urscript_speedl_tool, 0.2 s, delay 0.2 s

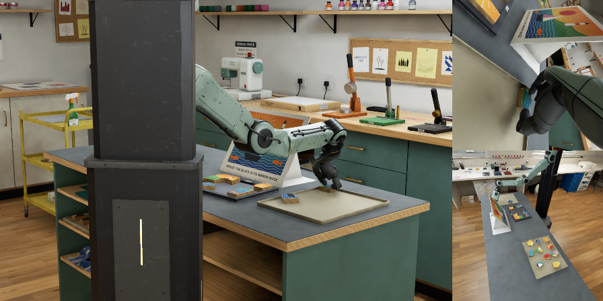R 368 579 2249, 36 92 14, -37 0 93, 27, tips 22 24 129, 22 87 131, 8 53 89, -13 49 79. Base. Camera 599, 0 20 98, 100 0 0

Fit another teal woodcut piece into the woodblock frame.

speedl(in_tool([0.000, 0.000, 0.000, 0.00, 0.00, 0.00]), a=5)
rq_move(215)
set_thumb([0.000, 0.010, 0.000])
set_index([0.000, -0.005, 0.000])
set_middle([0.000, 0.000, 0.000])
set_ring([0.000, 0.000, 0.000])
set_base([0.000, 0.000, 0.00])
